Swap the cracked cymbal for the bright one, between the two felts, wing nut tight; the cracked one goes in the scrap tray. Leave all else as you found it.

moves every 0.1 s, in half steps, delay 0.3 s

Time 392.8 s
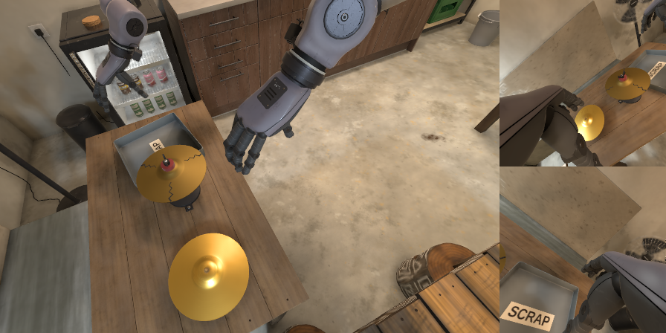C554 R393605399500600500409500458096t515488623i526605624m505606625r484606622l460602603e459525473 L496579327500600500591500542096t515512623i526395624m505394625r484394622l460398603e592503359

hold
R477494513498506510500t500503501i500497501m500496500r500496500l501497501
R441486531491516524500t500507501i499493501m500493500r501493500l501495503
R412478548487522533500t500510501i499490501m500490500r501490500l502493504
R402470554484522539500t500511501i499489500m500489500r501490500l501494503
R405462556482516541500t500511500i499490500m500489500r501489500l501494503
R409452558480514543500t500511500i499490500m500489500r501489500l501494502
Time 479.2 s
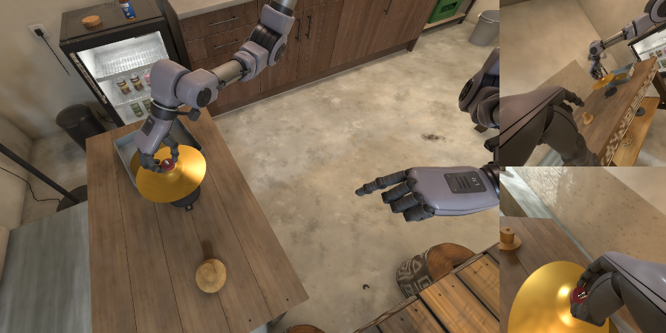C554 R431619348500600500429500430029t516524624i522567625m505568625r488561622l469563609e502583426 L555601305460592502592540495065t515510624i525403625m505457574r489460566l473463560e630590369

R502502502t500499500m500502500r500502500l500502500 L567582535502464504500t500489500i499511500
Rt500495500i501506500m500505500r499506500l499505500 L567580533502462504500t500489500i499511500
Rt500493500i501509500m500508500r499512500l498509500 L569580533504462504500t500488500i499511500
R500492500r499513500l498511500 L569580533504464504500t500489500i499511500
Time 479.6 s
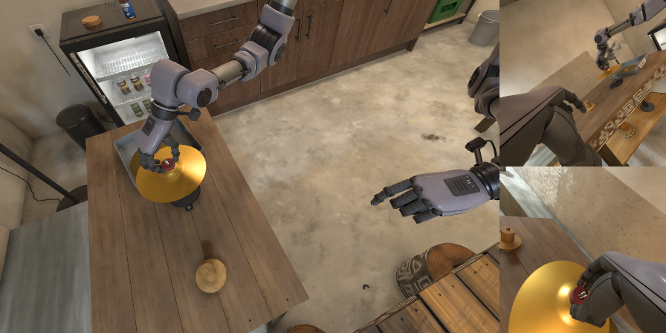C554 R432619349500600500429500430032t516522624i522569625m505570625r488563622l468564610e502583426 L567616311458591496589542517045t515496624i524416626m505457574r489460566l473463559e646591386

R500476500t499496500r499511500l498511500 L567580531502464504500t500490500i500505500
R500460500500498500500 L567580533502462502500t500492500i500504500
R504454504 L565578533504462502500t500502500i500502500
R520448511500490500500 L565578533504462504500t500498500i499508499m500500499r500500499l500500499
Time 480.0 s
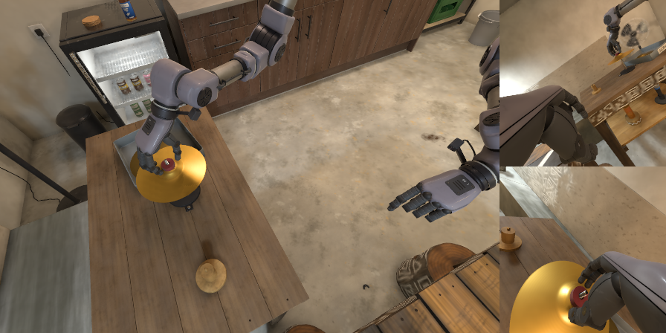C554 R432617349500600500429500430047t516516624i523578625m505578625r487576622l466576610e502583426 L581633318457589486580544541025t515483624i523429626m505457574r489460566l473463559e658586403

R543444526500480500500 L565578535502462502500t500499500i500501500m500499500r500500499l500500501
R562452539498470502500 L561574535502462502500t500495500m500499500r500501500
R570466545498466502500 L557568535504462502500t500498500i500499500m500500501r500500501l500500501
R574482547498464500500 L557564533504462500500t500497500i500498500
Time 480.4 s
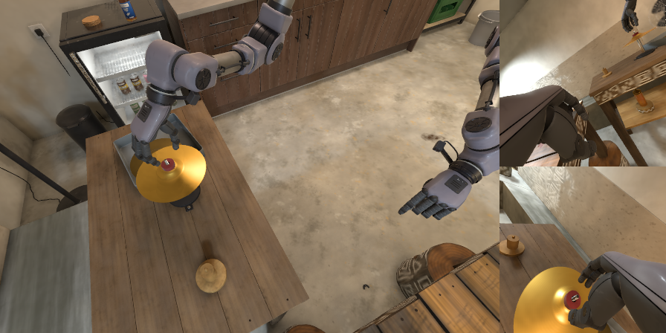C554 R436607351500600500434500424048t515515624i523578625m505578625r486579622l465579610e501583430 L595649324460589477564545562020t515480624i522434625m505457574r489460566l473463559e663581414

R574496547496462500500 L555560530504464498500i500499500
R576508549496462500500 L551556528504464496500
R578518547494464500500 L551552524506464494500m500500499
R578528547492464500500 L549552524508464494500
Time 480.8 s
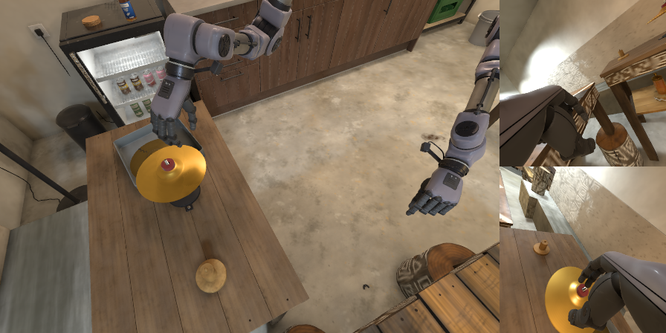C554 R451602361498600497456497410048t515515624i523578625m505578625r486579622l465579610e501584449 L607663331467589470544543579018t515477624i522431625m505456575r489460567l473463560e664578419

R580536552490464500500 L549552524508464494500
R582542554488466499500 L547550522510464492500
R582544554488468499500 L545548518512464493500
R584548554486470499500 L548546512516466491500
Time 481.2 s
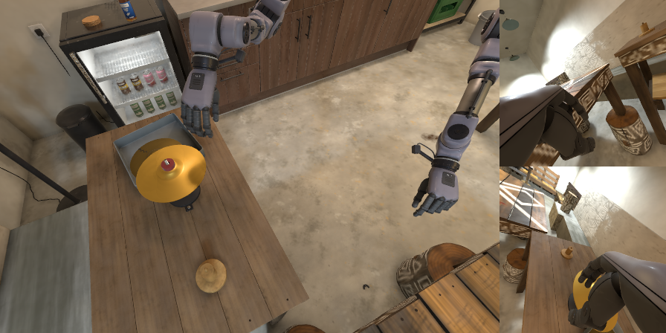C554 R467607371498600492481492402048t515515624i523578625m505578625r486579622l465579610e504579471 L618674336478592467523537590018t515476624i522431625m505456574r489460567l473463560e662578421

R580550552486472499500 L544544510516468493500
R580552552486474499500 L546542506516468493500
R578552551486478497500 L544542506516468493500
R580554554486480497500 L546540500518466493500
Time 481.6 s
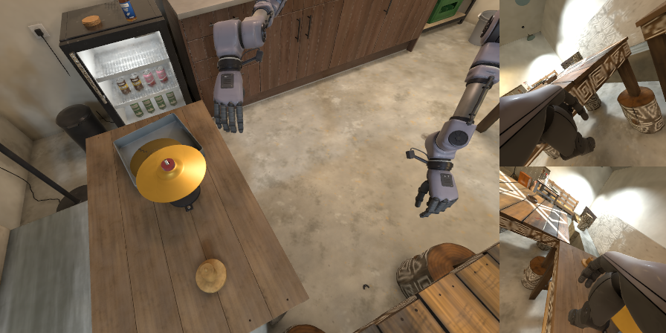C554 R484616382501598482503482402048t515515624i523578625m505578625r486579622l465579610e511572490 L628684340491596473501527596018t515476624i522431625m505456574r489460567l473463560e662580418

R578552551486482497500 L546538498518466493500
R578548549486484497500 L546534494518468491500
R576542549486488497500 L546534494518468491500
R568532543490492498500 L542528494516472493500
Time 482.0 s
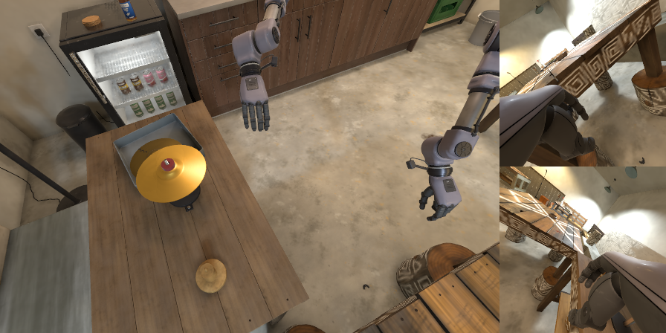C554 R501627393505596473517473405048t515515624i523578625m505578625r486579622l465579610e521566501 L638692341500599484479515596018t515476624i522431625m505456574r489460567l473463560e662582412

R555520534 L534520493512478495500
R533510521498496500500 L520510497508486496500
R514504509500498500500 L508504498
L500502500502498500500
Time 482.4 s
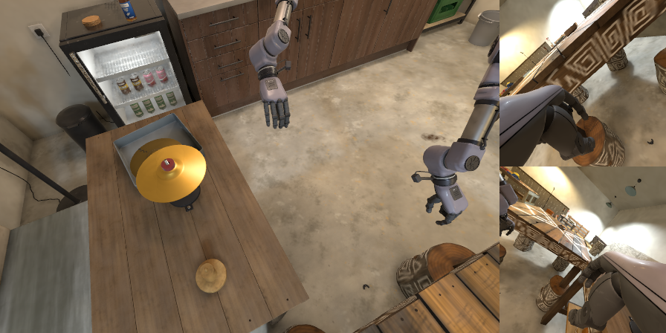C554 R515634402508594466522466409048t515515624i523578625m505578625r486579622l465579610e531561507 L647698340507600497460506591018t515476624i522431625m505456574r489460567l473463560e662584404

hold
hold
B504497497
B513491487
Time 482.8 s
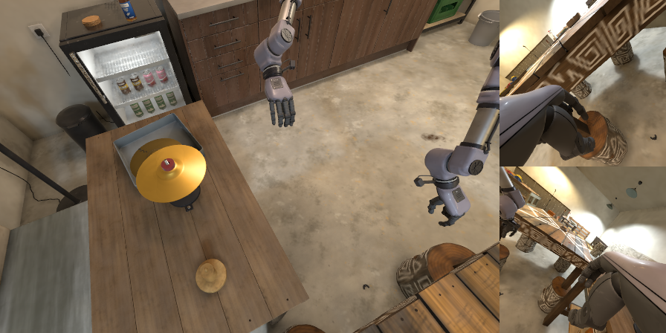C554 R517635403508594466523465409048t515515624i523578625m505578625r486579622l465579610e533561507 L648699340508600499457504590018t515476624i522431625m505456574r489460567l473463560e662585402

B525483476
B531479471
B527482476
B514491487
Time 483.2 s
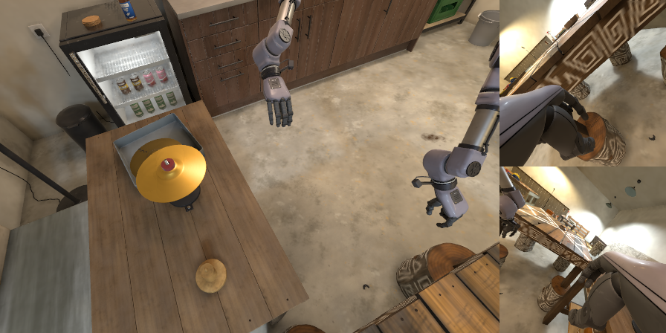C554 R511635404507594466520466408048t515515624i523578625m505578625r486579622l465579610e530561507 L641699336508600499460504592018t515476624i522431625m505456574r489460567l473463560e656585397

hold
hold
hold
hold
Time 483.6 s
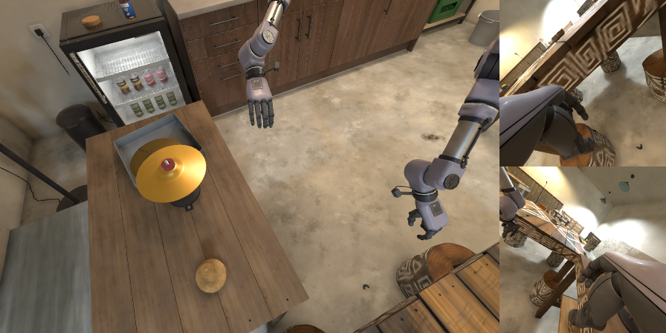C554 R502634403505594466516466407048t515515624i523578625m505578625r486579622l465579610e526561506 L628699330508600498465504593018t515476624i522431625m505456574r489460567l473463560e647585390

hold
hold
hold
hold
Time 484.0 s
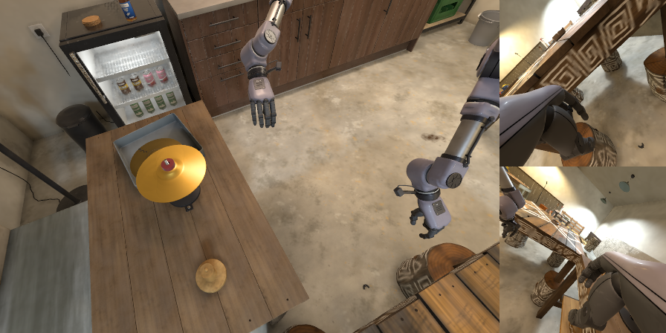C554 R502635403505594466516466407048t515515624i523578625m505578625r486579622l465579610e526561506 L629699330508600498465504593018t515476624i522431625m505456574r489460567l473463560e648585391

R500502500
R500506500 L500506500
R500512500e500512500 L500512500e500512500
R500518500e500520502 L500520500e502522502
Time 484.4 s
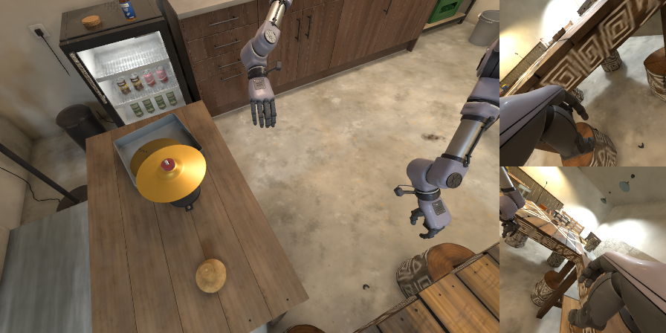C554 R502635403505594466516466407048t515515624i523578625m505578625r486579622l465579610e526561506 L628699330508600498465504593018t515476624i522431625m505456574r489460567l473463560e648585391

R500524500e498528502 L500526500e504528502
R500530500e500532502 L500530500e502532500
R500538500e500538500 L500536500e502538500
R500546500e500544498 L500544500e498544500
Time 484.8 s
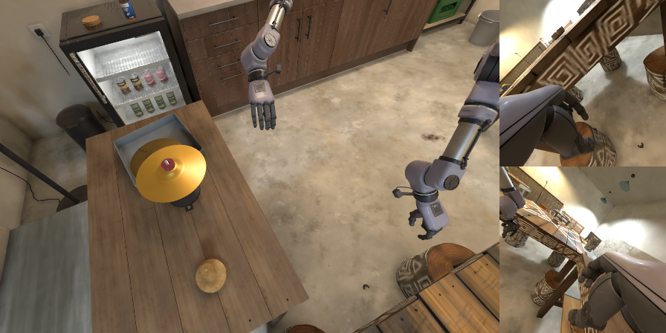C554 R502638403505594466516466407048t515515624i523578625m505578625r486579622l465579610e526565506 L629703330508600498465504593018t515476624i522431625m505456574r489460567l473463560e647589391

R500548500e502546498 L500550500e494544496
R500552500e502548496 L500554500e492548494
R500548500e502546498 L500548500e496544498
R500546500e500544498 L500544500e498544500
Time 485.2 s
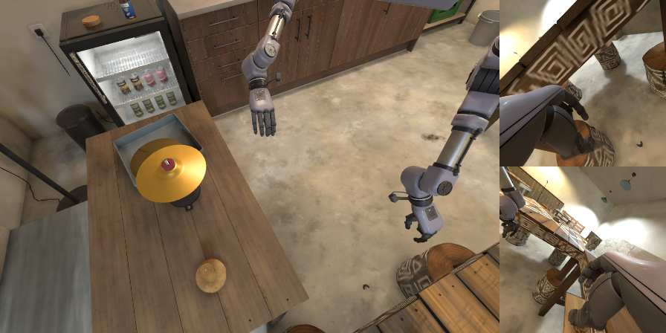C554 R502648403505594466516466407048t515515624i523578625m505578625r486579622l465579610e527574505 L629712330508600498465504593018t515476624i522431625m505456574r489460567l473463560e647597390

R500542500e500544500 L500542500e500542500
R500542500e500542500 L500542500e500542500
R500542500e500542500 L502542500e500542500
R500540500e500540500 L502540500e502540502
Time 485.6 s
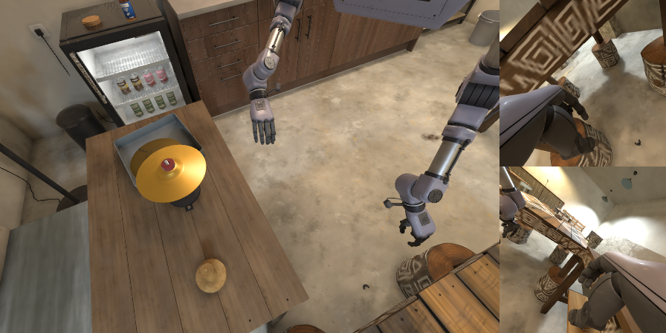C554 R502658403505594466516466407048t515515624i523578625m505578625r486579622l465579610e527583505 L628722330507600498465504593018t515476624i522431625m505456574r489460567l473463560e646607390

R500540500e500542500 L500542500e500542500
R500540500e500542500 L500540500e502542502
R500544500e500544500 L500542500e500544500
R500542500e500542500 L500542500e502542500
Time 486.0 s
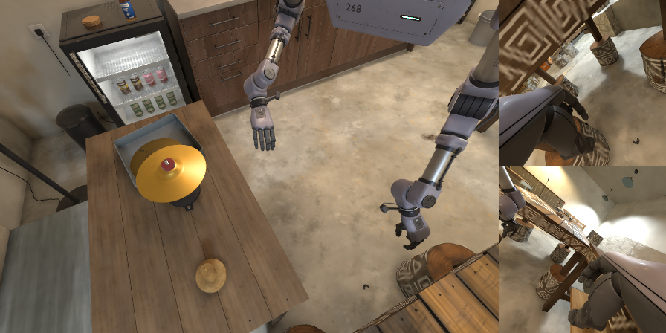C554 R502666403505594466516466407048t515515624i523578625m505578625r486579622l465579610e527592505 L629731330508600498465504593018t515476624i522431625m505456574r489460567l473463560e646616390

R500544500e500544500 L500546500e498544500
R500542500e500542500 L500542500e500542500
R500542500e500542500 L500542500e500542500
R500540500e500542500 L500540500e502540502
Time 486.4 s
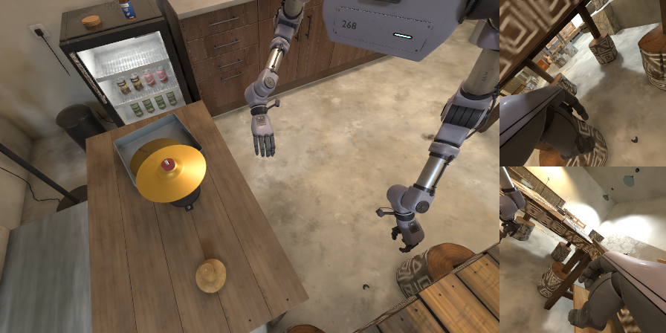C554 R502676403505594466516466407048t515515624i523578625m505578625r486579622l465579610e527601505 L629740330508600498465504593018t515476624i522431625m505456574r489460567l473463560e646625390

R500540500e500542500 L500540500e502542502
R500546500e500544500 L500544500e500544500
R500544500e500544500 L500544500e500544500
R500542500e500542500 L500542500e500542500
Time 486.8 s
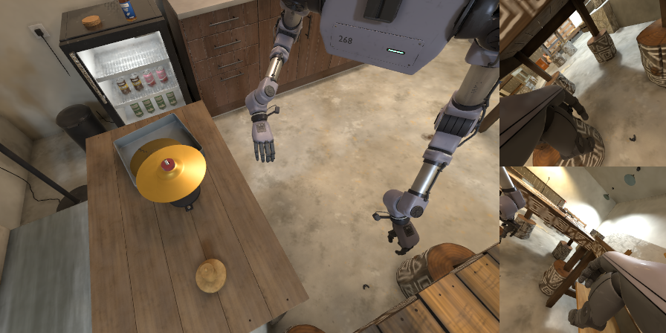C554 R502684403505594466516466407048t515515624i523578625m505578625r486579622l465579610e527610505 L628749330508600498465504593018t515476624i522431625m505456574r489460567l473463560e646634390

R500540500e500540502 L500540500e502540502
R500544500e500542500 L500544500e500542500
R500542500e500544500 L500542500e500544500
R500542500e500542500 L500542500e500542500
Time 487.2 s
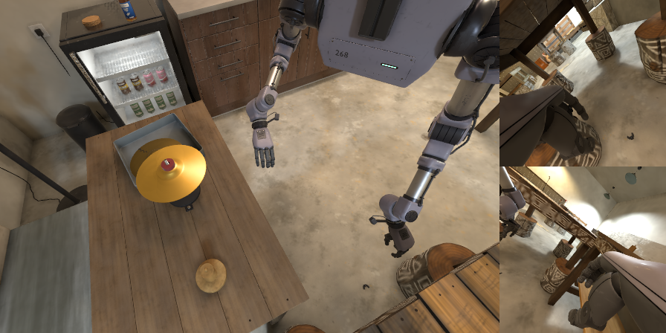C554 R502693403505594466516466407048t515515624i523578625m505578625r486579622l465579610e527619505 L628758330508600498465504593018t515476624i522431625m505456574r489460567l473463560e646643390

R500542500e500542500 L500542500e500542500
R500542500e500542500 L500542500e500542500
R500544500e500544500 L500544500e500544500
R500542500e500542500 L500542500e500542500
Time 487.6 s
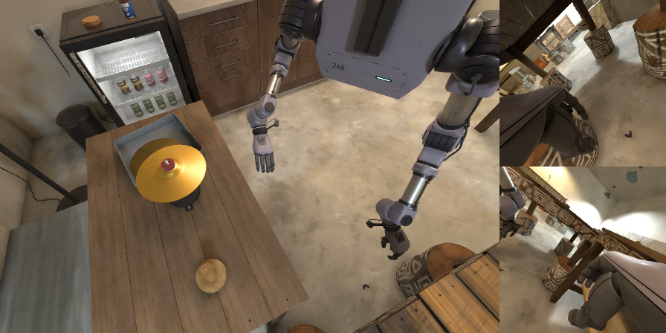C554 R502703403505594466516466407048t515515624i523578625m505578625r486579622l465579610e527628505 L629767330508600498465504593018t515476624i522431625m505456574r489460567l473463560e646652390

R500542500e500542500 L500542500e500542500
R500540500e500540500 L500540500e500540502
R500542500e500542500 L500542500e500542500
R500544500e500544500 L500544500e500544500
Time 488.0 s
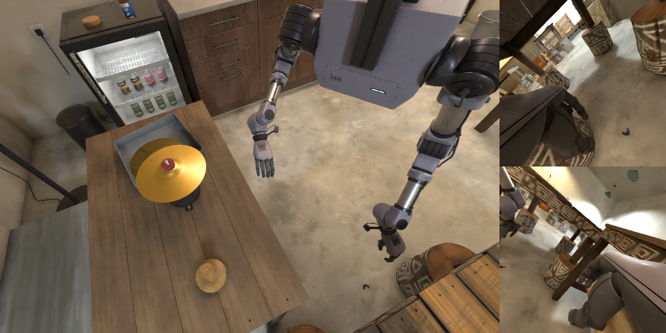C554 R502712403505594466516466407048t515515624i523578625m505578625r486579622l465579610e527637505 L628776330507600498465504593018t515476624i522431625m505456574r489460567l473463560e646661390

R500542500e500544500 L500542500e502544502
R500544500e500544500 L500544500e500544500
R500542500e500542500 L500542500e500542500
R500542500e500542500 L500542500e500542500
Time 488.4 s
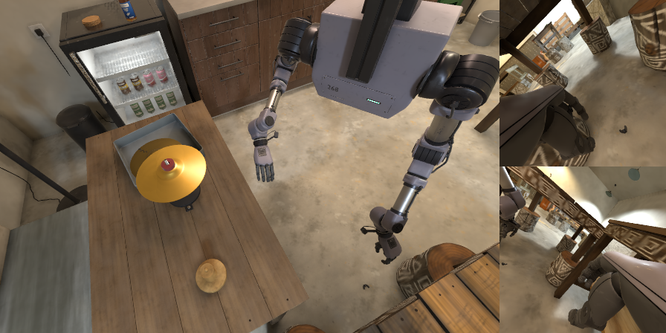C554 R502721403505594466516466407048t515515624i523578625m505578625r486579622l465579610e527646505 L628785330507600498465504593018t515476624i522431625m505456574r489460567l473463560e646670390

R500540500e498540502 L500540500e502542502
R500534500e498538504 L500534500e506540504
R500528500e496534506 L500528502e510534506
R500522500e498526504 L500522500e506526504
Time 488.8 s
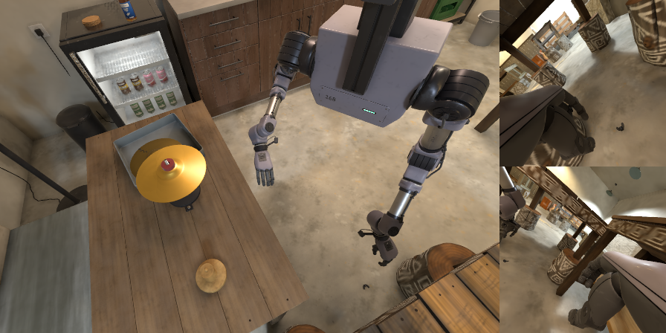C554 R502730403505594466516466407048t515515624i523578625m505578625r486579622l465579610e527655505 L628794330508600498465504593018t515476624i522431625m505456574r489460567l473463560e646679390

R500516500e500516502 L500516500e502516500
R500508500
hold
L500502500
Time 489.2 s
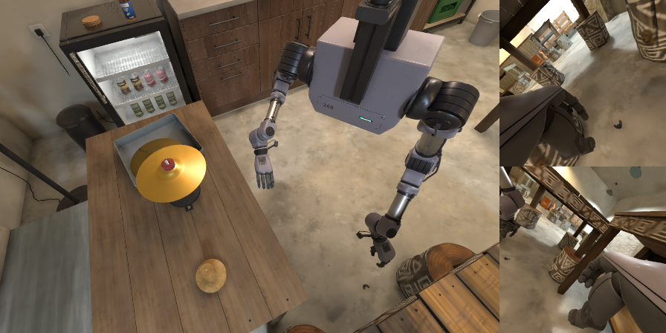C554 R502734403505594466516466407048t515515624i523578625m505578625r486579622l465579610e526661506 L629799330508600498465504593018t515476624i522431625m505456574r489460567l473463560e648684391

hold
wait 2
R500504500 L500504500
R500512500e500512500 L500514500e500514500
R500526500e500526502 L500526500e502526502
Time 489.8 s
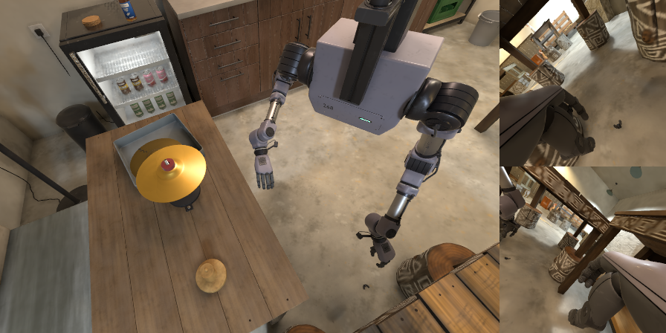C554 R502734403505594466516466407048t515515624i523578625m505578625r486579622l465579610e526661506 L629799330508600498465504593018t515476624i522431625m505456574r489460567l473463560e648685391

R500536500e498538502 L498536500e502538502
R500546500e500544498 L500546500e498544498
R500556500e504550494 L500556500e490548494
R500552500e502546496 L500550500e492546496
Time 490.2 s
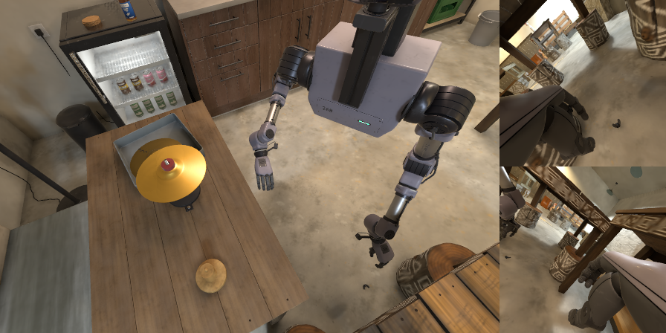C554 R502739403505594466516466407048t515515624i523578625m505578625r486579622l465579610e527666506 L628804330508600498465504593018t515476624i522431625m505456574r489460567l473463560e647689391

R500546500e500544498 L500546500e498544498
R500540500e500542500 L502542500e502542500
R500544500e500544500 L502544500e500544500
R500544500e500544500 L500544500e500544500
